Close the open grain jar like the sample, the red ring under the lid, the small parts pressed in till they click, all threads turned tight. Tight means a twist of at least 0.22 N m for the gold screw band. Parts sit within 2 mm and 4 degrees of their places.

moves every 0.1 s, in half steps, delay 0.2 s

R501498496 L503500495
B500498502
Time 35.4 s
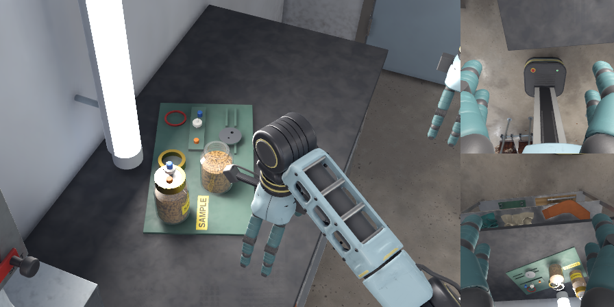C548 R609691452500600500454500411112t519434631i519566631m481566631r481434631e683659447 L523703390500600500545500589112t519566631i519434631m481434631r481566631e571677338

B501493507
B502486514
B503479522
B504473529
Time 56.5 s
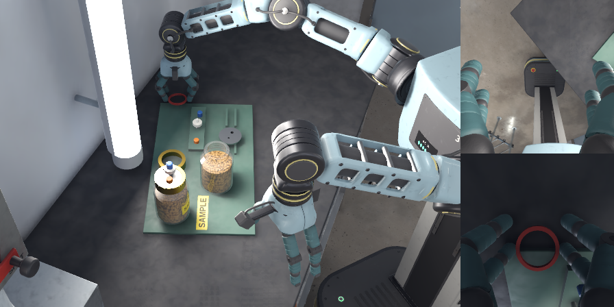C548 R469776560500600500600500501053t519465631i519534631m481534631r481466631e541698547 L527703386500600500453500588112t519566631i519434631m481434631r481566631e598677395

hold
hold
hold
R511482484
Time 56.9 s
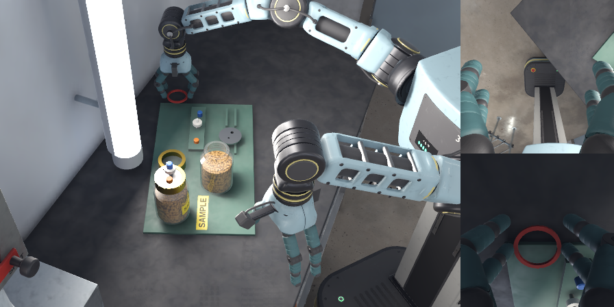C548 R469775560500600500600500501054t519464631i519535631m481536631r481464631e541697547 L527703386500600500453500588112t519566631i519434631m481434631r481566631e598677395

R518464464502500500500m500499500
R529444436
R538430414504500499500
R546422401504500501500
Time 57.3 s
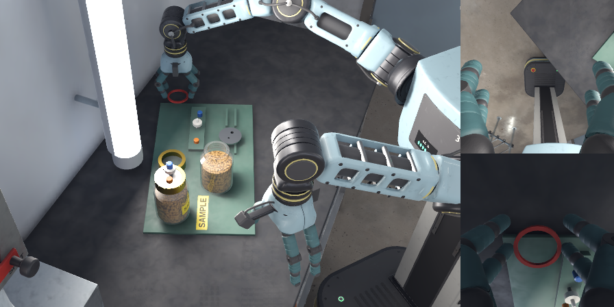C548 R470771556500600501600500501055t519464631i519535631m481536631r481464631e544691548 L527703386500600500453500588112t519566631i519434631m481434631r481566631e598677395

R548420394504500501500
R550420390504500499500
R549422388506500497500e527446483
R551426384e521464490
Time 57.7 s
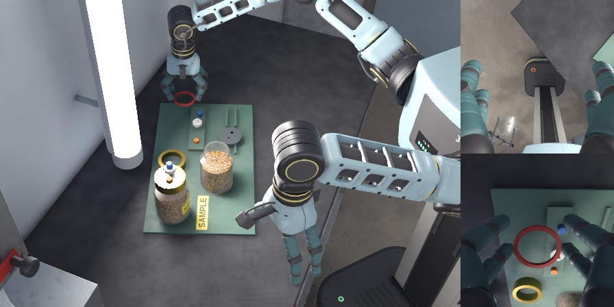C548 R477758539499600503600501501055t519464631i519535631m481536631r481464631e550677546 L527703386500600500453500588112t519566631i519434631m481434631r481566631e598677395

R550432382504500497500e515476493
R552440377504498499500e507488493
R551446375504498499500e500492486
R553460371504500499500e488500480
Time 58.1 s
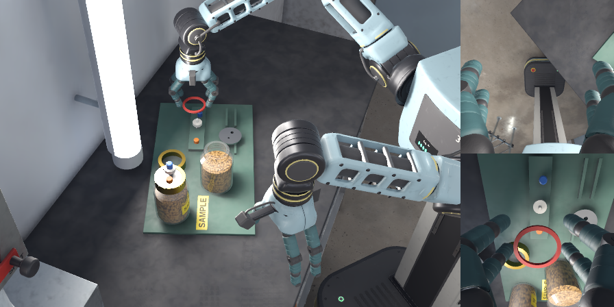C548 R485747520500600506600500501055t519464631i519535631m481536631r481464631e554672545 L527703386500600500453500588112t519566631i519434631m481434631r481566631e598677396

R555472371504500499500e479506475
R553486375e472514470
R549494386502500500500e470518469
R539502408e471520473
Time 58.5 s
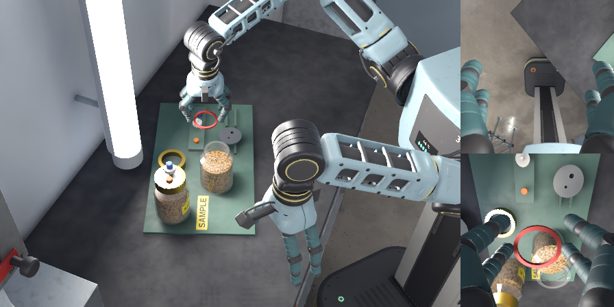C548 R493742499500600510600500502055t519464631i519535631m481536631r481464631e552671542 L527703386500600500453500588112t519566631i519434631m481434631r481566631e597678396

R531508432e475516476
R519508458
hold
hold
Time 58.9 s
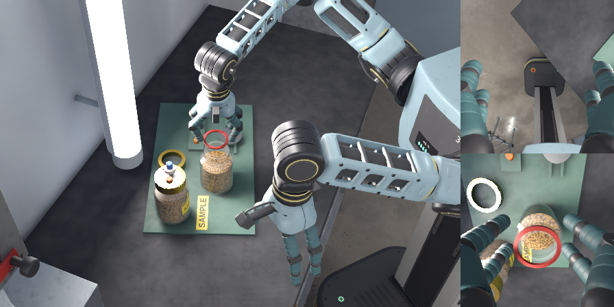C548 R498743487500599510600500502055t519464631i519535631m481536631r481464631e548674538 L527703386500600500453500588112t519566631i519434631m481434631r481566631e598677396

hold
hold
R504504499502500500500
R502512498504500499500e490510492
R502516498e487516494
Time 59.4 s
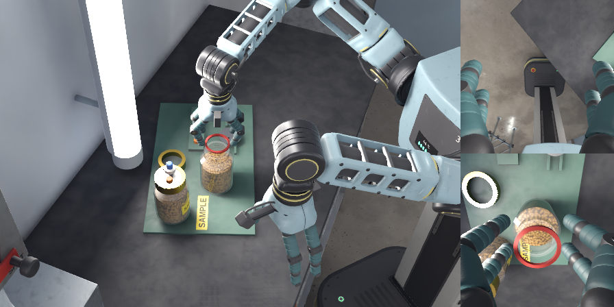C548 R498743486500600510600500502055t519464631i519535631m481536631r481464631e548674538 L527703386500600500453500588112t519566631i519434631m481434631r481566631e598677396

R500516500e486520498
R502514500
R502512500
R504508499
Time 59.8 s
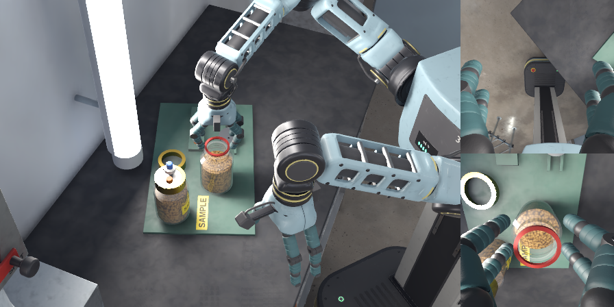C548 R498746486500599512600499502055t519464631i519535631m481536631r481464631e546676538 L527703386500600500453500588112t519566631i519434631m481434631r481566631e598677396

R504506499
hold
hold
hold
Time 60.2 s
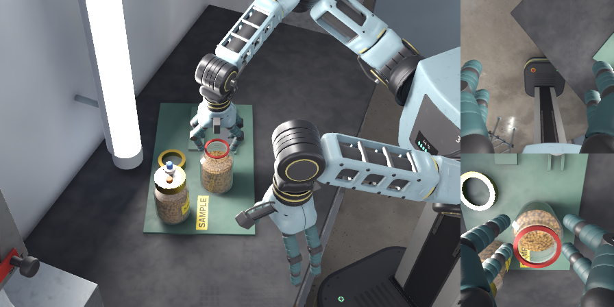C548 R498748486500599511600500502055t519464631i519535631m481536631r481464631e546677538 L527703386500600500453500588112t519566631i519434631m481434631r481566631e598677396

hold
hold
Rt500494500i500507500m500506500r500494500
Rr500493500
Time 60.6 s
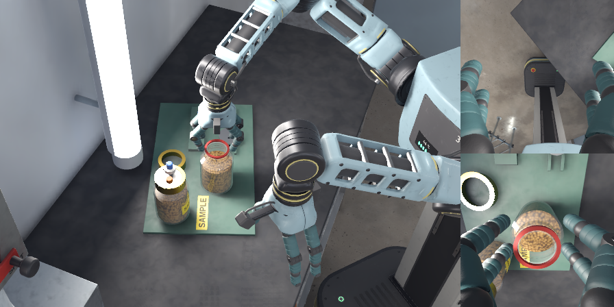C548 R498748486500599511600500502055t519464631i519535631m481536631r481464631e546677538 L527703386500600500453500588112t519566631i519434631m481434631r481566631e598677396

hold
Rr500498500
R503494504500496500500
R507478519498476500500
R513462540498454500500
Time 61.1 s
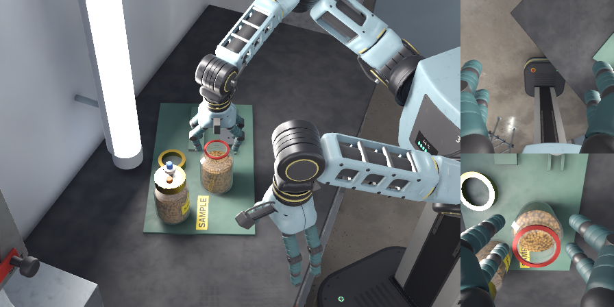C548 R498748486500599511600500502067t519459631i519541631m481541631r481458631e546677538 L527703386500600500453500588112t519566631i519434631m481434631r481566631e598677396

R521456561496430501500
R526460577494414499500
R527474585493402497500e538554599
R525490587495394495500e537572595
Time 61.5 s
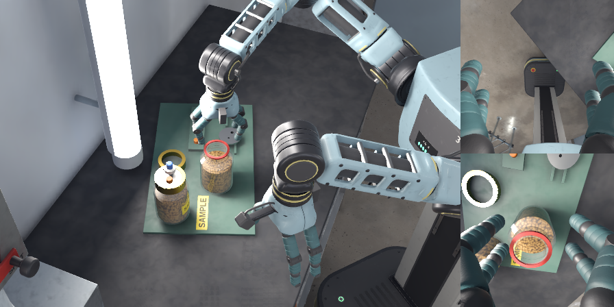C548 R500742493497600509596500528067t519458631i519542631m481542631r481458631e551679549 L527703386500600500453500588112t519566631i519434631m481434631r481566631e598677396

R523516583495392495500
R521540575497390492500
R519562562499394492500
R517576548499398494500
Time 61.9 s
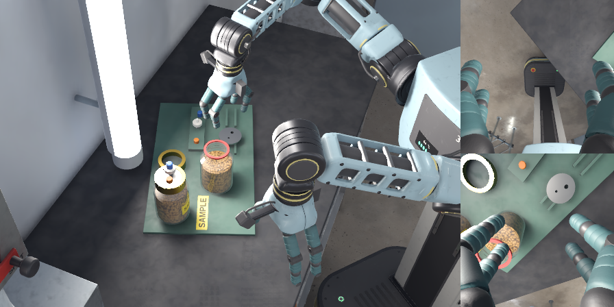C548 R503742507496600503564501577067t519458631i519542631m481542631r481458631e557692564 L527703386500600500453500588112t519566631i519434631m481434631r481566631e597678396

R515584538499408494500
R514586532499420494500
R510576525499446496500
R509562517
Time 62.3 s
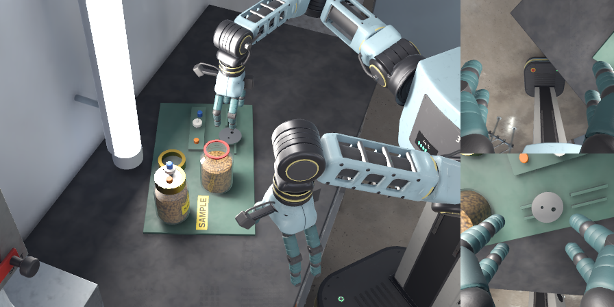C548 R505752514498600500519500598067t519458631i519542631m481542631r481458631e559702569 L527703386500600500453500588112t519566631i519434631m481434631r481566631e597678396

R506538509
R505518503
hold
hold
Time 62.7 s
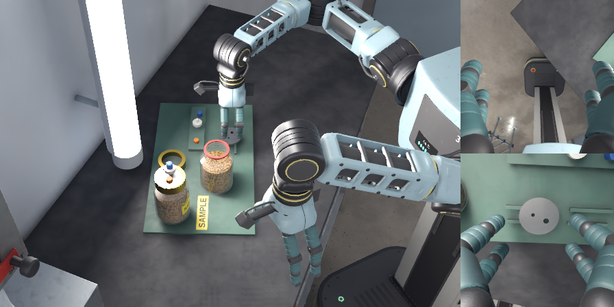C548 R506764517501600499495501600067t519458631i519542631m481542631r481458631e561709571 L527703386500600500453500588112t519566631i519434631m481434631r481566631e597678396

hold
R502514502
R500530502
R500544502
R502548502
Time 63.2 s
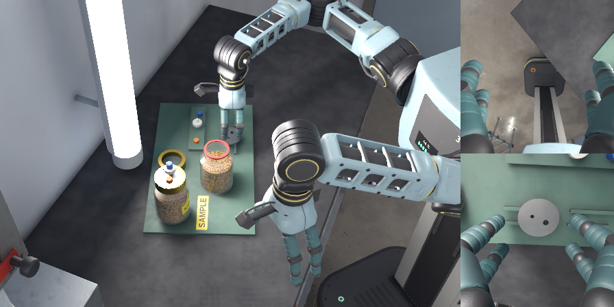C548 R506765518500600500495500600067t519458631i519542631m481542631r481458631e561709571 L527703386500600500453500588112t519566631i519434631m481434631r481566631e597678396

R502542502500498502500
R504534501
R504520499
R504510499500500500500
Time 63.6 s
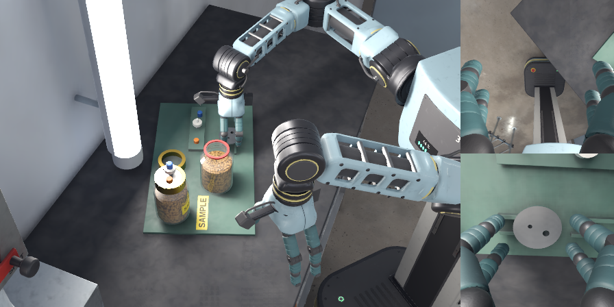C548 R506773518500600500495500600067t519458631i519542631m481542631r481458631e561709571 L527703386500600500453500588112t519566631i519434631m481434631r481566631e597678396

hold
hold
hold
Rt500505500i500495500m500495500r500504500
